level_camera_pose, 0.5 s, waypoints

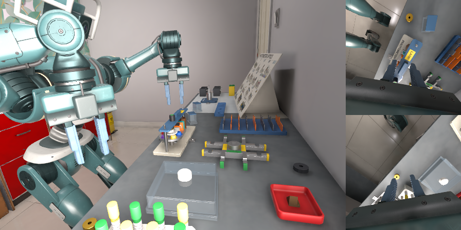R -167 161 335, 1 100 1, 78 -1 62, 36. L -4 158 702, 0 100 0, 100 0 -5, 36. Base. Camera 290, -2 29 96, 100 8 0
R458540334501600501578499562036 L499539425500600500600500495036 B500500500

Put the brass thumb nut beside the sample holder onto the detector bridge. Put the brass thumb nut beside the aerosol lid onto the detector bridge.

R456547324502600500505500600036 L499547451500600501579500562036
